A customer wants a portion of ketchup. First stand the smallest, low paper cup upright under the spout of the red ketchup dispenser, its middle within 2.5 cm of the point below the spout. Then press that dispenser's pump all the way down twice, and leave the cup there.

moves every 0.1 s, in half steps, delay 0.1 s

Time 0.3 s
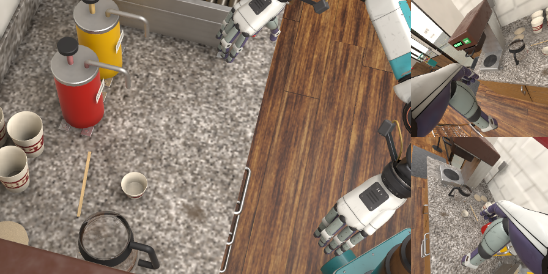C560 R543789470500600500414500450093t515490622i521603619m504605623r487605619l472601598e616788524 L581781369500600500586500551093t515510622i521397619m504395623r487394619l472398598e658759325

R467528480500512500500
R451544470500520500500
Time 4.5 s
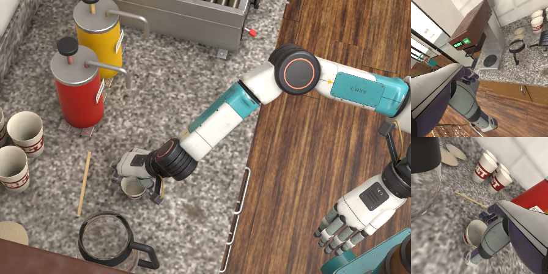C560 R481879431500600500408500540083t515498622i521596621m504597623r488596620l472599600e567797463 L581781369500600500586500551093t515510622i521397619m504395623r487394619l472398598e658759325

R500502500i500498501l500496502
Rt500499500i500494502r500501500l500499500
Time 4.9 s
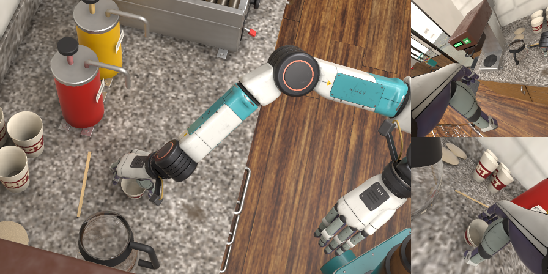C560 R481880431500600500408500540078t515500622i521590623m504595623r488596620l471596601e567798463 L581781369500600500586500551093t515510622i521397619m504395623r487394619l472398598e658759325

Rt500510500i500492500m500490500r500490500l501495502
Rt500511500i500493500m500489500r500489500l501493503
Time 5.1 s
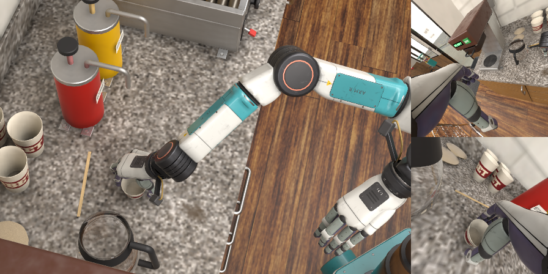C560 R481880431500600500408500540066t515505622i521584623m504589623r488590620l472593602e567798463 L581781369500600500586500551093t515510622i521397619m504395623r487394619l472398598e658759325

Rt500509500i500494500m500489500r500489500l500495502
Rt500507500i500494500m500489500r500489500l500495502
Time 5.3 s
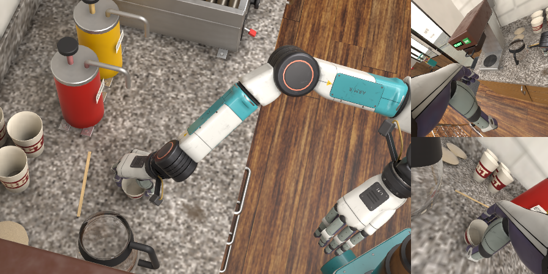C560 R481880431500600500408500540056t515510622i521580623m504583623r488583620l472589604e567798463 L581781369500600500586500551093t515510622i521397619m504395623r487394619l472398598e658759325

Rt500497500i500499500m500501500r500494500l500494502
Rt500501500i500496500m500503500l500491502
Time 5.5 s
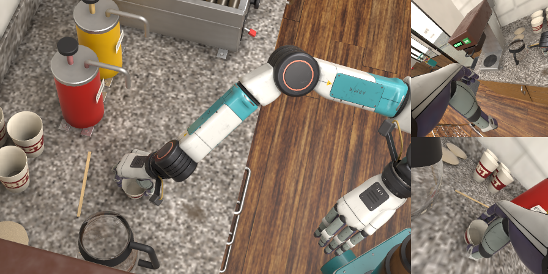C560 R481880431500600500408500540054t515510622i521579623m504580623r488577620l472586605e567798463 L581781369500600500586500551093t515510622i521397619m504395623r487394619l472398598e658759325

Rt500508499i500495500m500502499l500492502
Rt501510499m500499499
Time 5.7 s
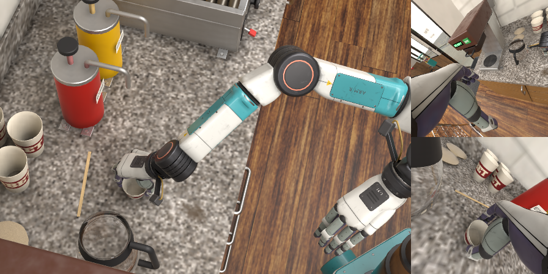C560 R481880431500600500408500540055t515510622i521578623m504582623r488577620l472580607e567798463 L581781369500600500586500551093t515510622i521397619m504395623r487394619l472398598e658759325

Rt501513498i499491499m500493499r500499500l500497501
Ri499489499r500495500l500495501
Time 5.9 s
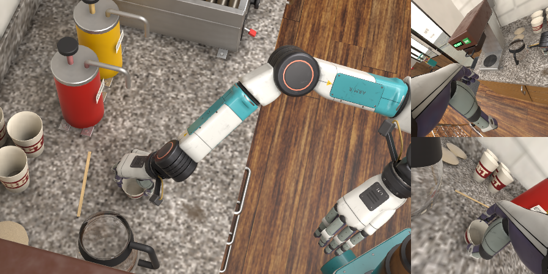C560 R481880431500600500408500540053t515512622i521579623m504581623r488577620l472579607e567798463 L581781369500600500586500551093t515510622i521397619m504395623r487394619l472398598e658759325

Ri499488499r500494500l500495501
hold
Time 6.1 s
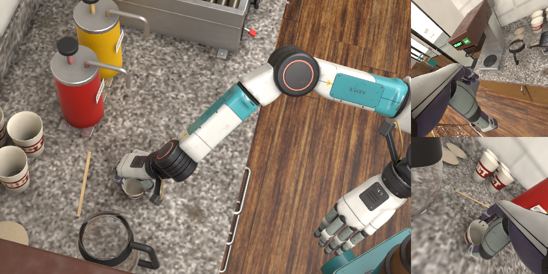C560 R481880431500600500408500540051t515512622i521578623m504579623r488573620l472575608e567798463 L581781369500600500586500551093t515510622i521397619m504395623r487394619l472398598e658759325

hold
R501490504
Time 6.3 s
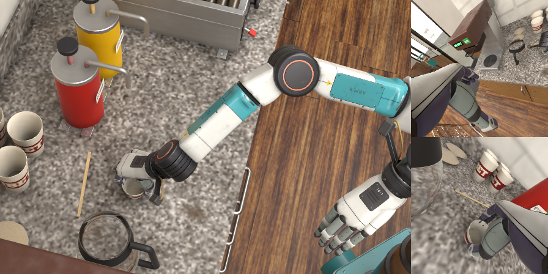C560 R481880431500600500408500540051t516512623i521578623m504579623r488572620l472574608e567798463 L581781369500600500586500551093t515510622i521397619m504395623r487394619l472398598e658759325

R502476509
R499470528500502500500
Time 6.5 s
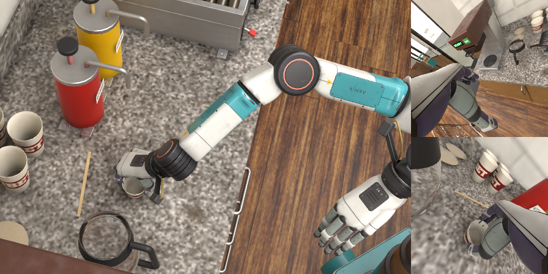C560 R481878432500600500408500540051t516512623i521577623m504579623r488572620l472573608e568797464 L581781369500600500586500551093t515510622i521397619m504395623r487394619l472398598e658759325

R496472556500504500500
R493482579500508500500
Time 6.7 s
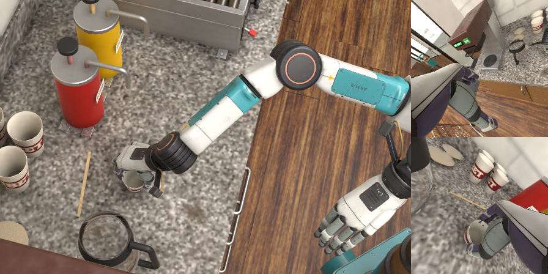C560 R480874438500600500409500541051t516512623i521577623m504579623r488572620l472573608e569795468 L581781369500600500586500551093t515510622i521397619m504395623r487394619l472398598e658759325

R493496592500508500500t499511498
R491504596500508500500
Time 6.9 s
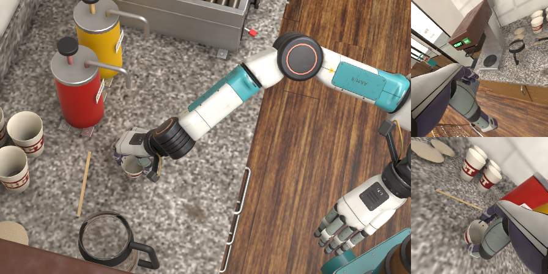C560 R479874448500600500410500544051t516512623i521577623m504579623r488572620l472573608e570796474 L581781369500600500586500551093t515510622i521397619m504395623r487394619l472398598e658759325

R492504597500508500500
R494504596501508502500
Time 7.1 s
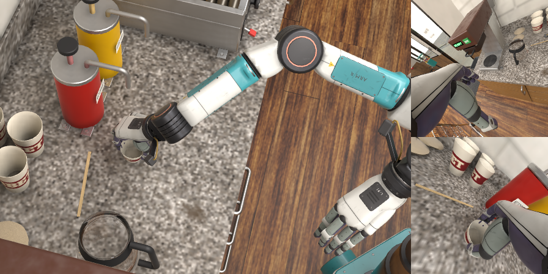C560 R478875459501600500412501547051t515512623i521577623m504579623r488572620l472573608e571797479 L581781369500600500586500551093t515510622i521397619m504395623r487394619l472398598e658759325

R493504595501510502500
R492508585500508500500
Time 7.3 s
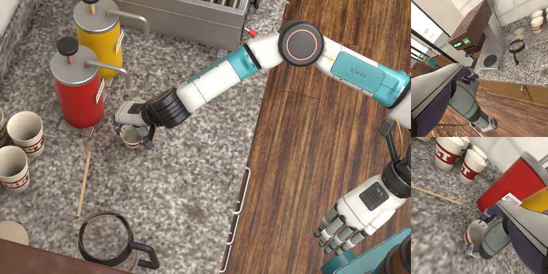C560 R477875470500600500414500550051t515512623i521577623m504579623r488572620l472573608e572799484 L581781369500600500586500551093t515510622i521397619m504395623r487394619l472398598e658759325

R494516571500506500500
R497518545
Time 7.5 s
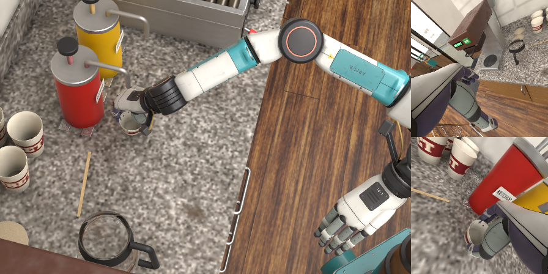C560 R476877478500600500415500552051t515512623i521577623m504579623r488572620l472573608e573801486 L581781369500600500586500551093t515510622i521397619m504395623r487394619l472398598e658759325

R499518518
R501514504
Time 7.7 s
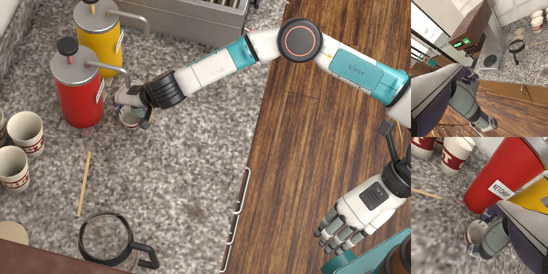C560 R476879480500600500415500553051t515512623i521577623m504579623r488572620l472573608e573803487 L581781369500600500586500551093t515510622i521397619m504395623r487394619l472398598e658759325

hold
hold
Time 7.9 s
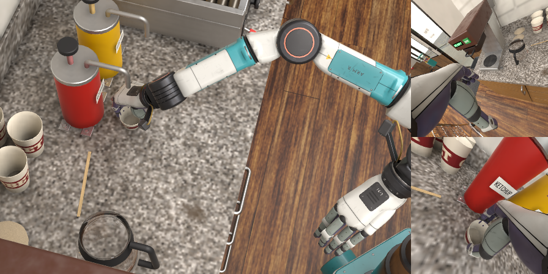C560 R476880480500600500415500553051t515512623i521577623m504579623r488572620l472573608e573803487 L581781369500600500586500551093t515510622i521397619m504395623r487394619l472398598e658759325

Rt500508499i500493500m500498500
Rt500502500i500498500m500499500r500499500
